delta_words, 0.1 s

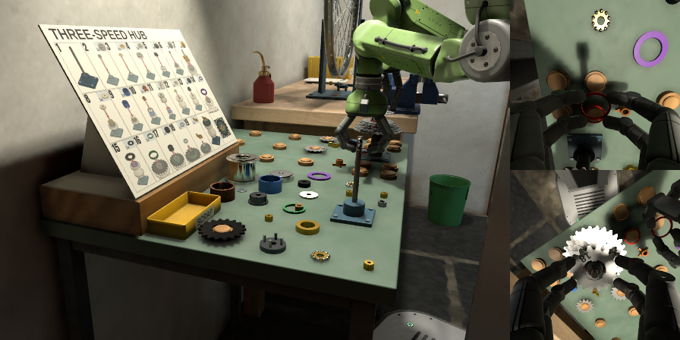R 328 172 1111, 0 100 0, -77 0 -64, 53, tips 18 -34 146, 18 35 147, -18 35 147, -18 -36 147. L 260 260 982, 0 100 0, -94 0 34, 24, tips 18 21 130, 18 -19 130, -18 -17 130, -18 18 130. Base. Camera 1111, 0 30 95, 100 -1 0

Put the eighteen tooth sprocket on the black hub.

R down 5 close 15t500508499i500486498m500486498r500515498 L close 15t500498499i500506498m500505498r500495498 B500500500
